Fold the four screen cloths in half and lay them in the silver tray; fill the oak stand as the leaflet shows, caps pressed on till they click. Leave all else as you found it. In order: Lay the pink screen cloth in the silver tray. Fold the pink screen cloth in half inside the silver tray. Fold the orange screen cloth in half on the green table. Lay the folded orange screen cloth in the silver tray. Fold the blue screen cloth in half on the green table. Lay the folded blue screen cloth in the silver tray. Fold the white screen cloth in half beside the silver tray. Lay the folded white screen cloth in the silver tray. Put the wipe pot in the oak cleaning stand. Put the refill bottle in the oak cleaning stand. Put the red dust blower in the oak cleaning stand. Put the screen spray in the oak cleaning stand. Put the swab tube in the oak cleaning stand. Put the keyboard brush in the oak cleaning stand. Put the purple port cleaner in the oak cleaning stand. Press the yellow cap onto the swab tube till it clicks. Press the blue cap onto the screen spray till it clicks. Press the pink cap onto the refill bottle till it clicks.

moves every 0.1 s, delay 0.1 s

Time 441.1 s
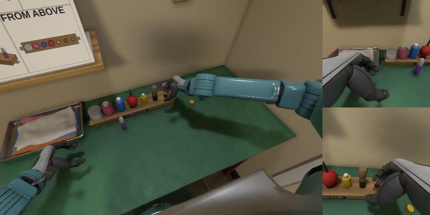C553 R504625358447585502503500600038t515520625i521573626m504573625e595570305 L427627294546579541567500426052t515486624i521419626m504420625e389590190 E480553

R480498473500502498500
R478499475500501498500m500499500e484509504
R477500479500501498500e481508506
R476500483500501498500
R476501486
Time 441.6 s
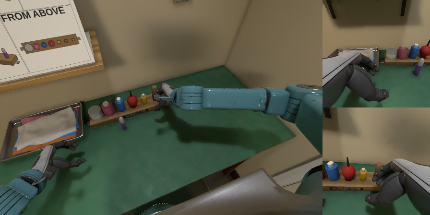C553 R493624345450586503506500600037t515521625i521572626m505572625e589575306 L427627294546579541567500426052t515486624i521419626m504420625e389590190 E480553

R475501488500501499500t500501500
R473502488500501499500
R471502488500501499500
R471503488500501499500e469508504
R472503489500501499500i500499500
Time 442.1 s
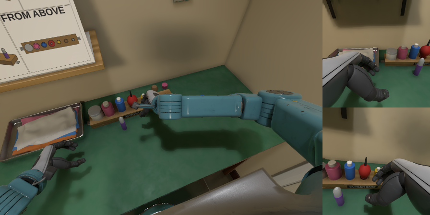C553 R478625339451587503507500600036t515521625i521572626m505572625e575582308 L427627294546579541567500426052t515486624i521419626m504420625e389590190 E480553

R473502490500501499500
R476503490
R480503491500500499500
R484502493m500499500
R489501496
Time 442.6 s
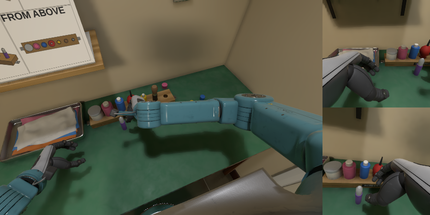C553 R466627334453588504508500600036t515521625i521571626m505572625e561586308 L427627294546579541567500426052t515486624i521419626m504420625e390590190 E480553

R494501498
R498501499500501500500
hold
hold
R498502500t500501500
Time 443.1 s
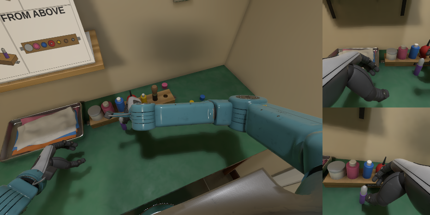C553 R464627333453588504509500600035t515521625i521571626m505571625e557587308 L427627294546579541567500426052t515486624i521419626m504420625e389590190 E480553

R496505500i500499500m500499500
R494509500
R494510501t500501500e494500499
R494510501
R494509501
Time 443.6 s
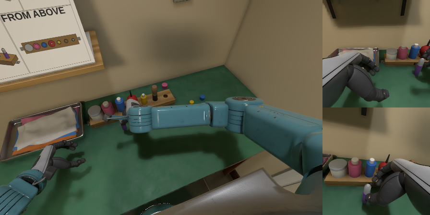C553 R461631333453588504509500600033t515522625i521571626m505570625e555588307 L427627294546579541567500426052t515486624i521419626m504420625e389590190 E480553

R495510499
R496509500
R497508501
R497508501
R497508500
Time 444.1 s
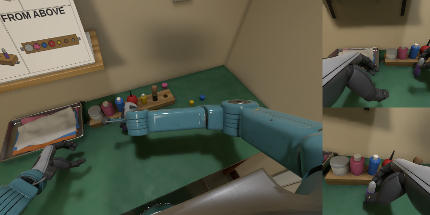C553 R459636333453588504509500600033t515523625i521570626m505570625e552589306 L427627294546579541567500426052t515486624i521419626m504420625e390590190 E480553

R497507500
R498505500
R499504500
hold
hold
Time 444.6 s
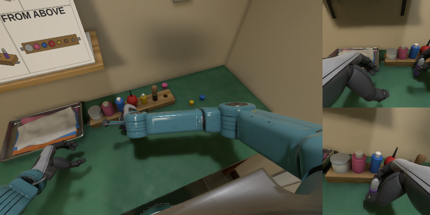C553 R458639333453588504509500600033t515523625i521570626m505570625e551590304 L427627294546579541567500426052t515486624i521419626m504420625e390590190 E480553

Rt500505500i500496500m500497500
Rt500507500i500494500m500495500
Rt500507500i500494500m500495500
Rt500506500i500493500m500495500
Rt500506500i500493500m500495500
Rt500506500i500493500m500495500
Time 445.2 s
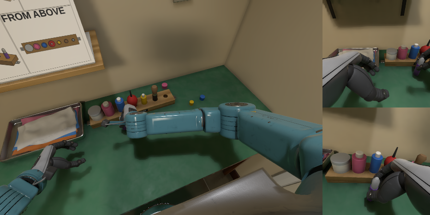C553 R457639333453588504509500600019t515530625i521563626m505565625e551590304 L427627294546579541567500426052t515486624i521419626m504420625e390590190 E480553

Rt500501499i500499499m500495500
Rt500509497i499495498m500499499
Rt501515495i499491497m500498498
Rt501518495i499490497m500497498
Rt502516495m500495498
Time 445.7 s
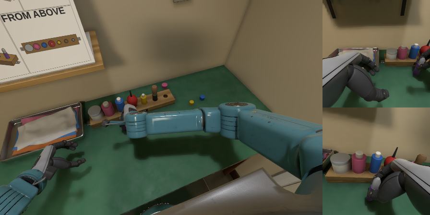C553 R458639333453588504509500600014t515532625i521560626m504562625e551590304 L427627294546579541567500426052t515486624i521419626m504420625e390590190 E480553

Ri499489496
hold
hold
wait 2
R500497500t502512496i500492497m500496498
R501495500500500499500
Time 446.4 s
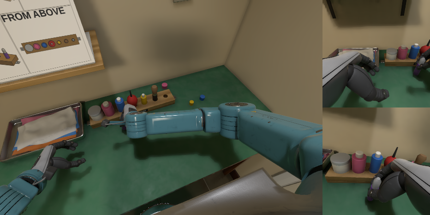C553 R458639333453588504509500600013t515533625i521560626m504562625e551590304 L427627294546579541567500426052t515486624i521419626m504420625e390590190 E480553

R502493500501500498500
R502491499
R503490499501500499500
R504490500501500498500e502494506
R504491500
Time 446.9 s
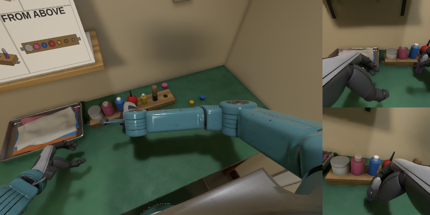C553 R459634333455589505509498600014t515533624i522560625m504562625e551589305 L427627294546579541567500426052t515486624i521419626m504420625e390590190 E480553

R504492501
R508493503
R514494505500499500500
R522495509
R528495511500499500500
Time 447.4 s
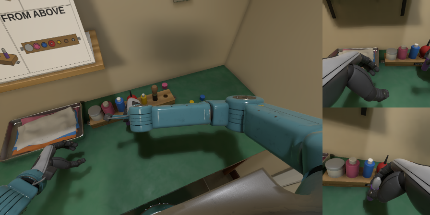C553 R464630335456590506508498600014t515533624i522560625m504562625e555587307 L427627294546579541567500426052t515486624i521419626m504420625e390590190 E480553

R534495513500499500500e535489505
R538496515500498500500
R539496516500498500500
R538496516500498500500
R536497515500498500500
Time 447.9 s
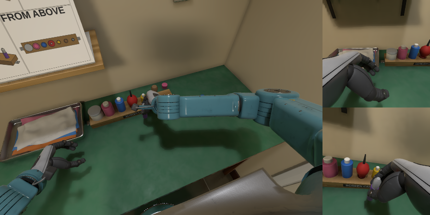C553 R483628342456590505506498600013t515533624i522560625m504562625e574581309 L427627294546579541567500426052t515486624i521419626m504420625e389590190 E480553

R533498515500498500500e531483497
R530499515500498500500
R527498517500498500500
R526498521500498500500
R524499523500497500500
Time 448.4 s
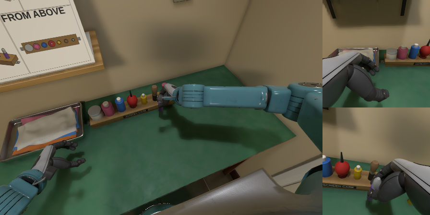C553 R499627351456590503502498600013t515533624i522560625m504562625e590574306 L427627294546579541567500426052t515486624i521419626m504420625e389590190 E480553

R521499524500497500500
R518499524500497500500
R512499522500497500500
R506499519500497500500
R500500516500497500500
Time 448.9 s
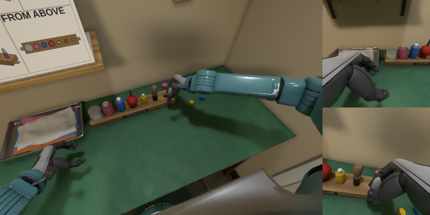C553 R509626363456590500496498600013t515533624i522560625m504562625e595568306 L427627294546579541567500426052t515486624i521419626m504420625e389590190 E480553

R496501515500497500500
R494502515500497500500e490496509
R495502515500498500500
R495502513500498500500
R496502511
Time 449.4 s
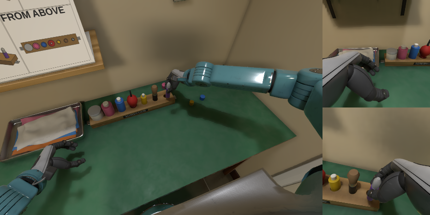C553 R507627371456590498491498600013t515533624i522560625m504562625e591566310 L427627294546579541567500426052t515486624i521419626m504420625e390590190 E480553

R497502508
R497503505
R497503504
R497503504
R497503502
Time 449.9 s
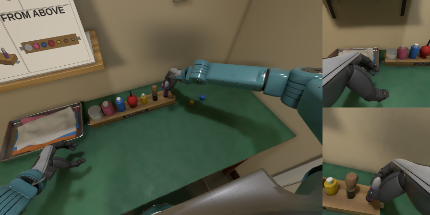C553 R505628374456590498490498599013t515533624i522560625m504562625e587567311 L427627294546579541567500426052t515486624i521419626m504420625e389590190 E480553

R498502501
R499501501
hold
hold
hold
R500500499501499499500
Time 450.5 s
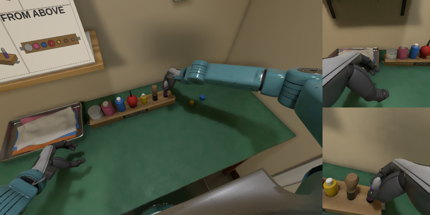C553 R504629375456590498490498600013t515533624i522560625m504562625e586567312 L427627294546579541567500426052t515486624i521419626m504420625e389590190 E480553

R500501498502499498500
R500502498502500498500
R500502499502501499500
R500502500
R500503500
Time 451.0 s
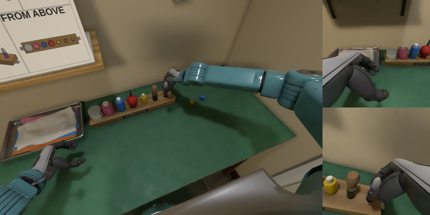C553 R504630375458591500490495599013t515533624i522560625m504562625e586568311 L427627294546579541567500426052t515486624i521419626m504420625e389590190 E480553

R500503500
R500503500
R500503500
R500504500
R500504500
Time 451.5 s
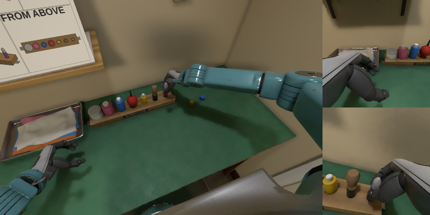C553 R504631375458591500490495599013t515533624i522560625m504562625e586569311 L427627294546579541567500426052t515486624i521419626m504420625e389590190 E480553

R500504500
R500504500
R500505500
R500505500
R500505500
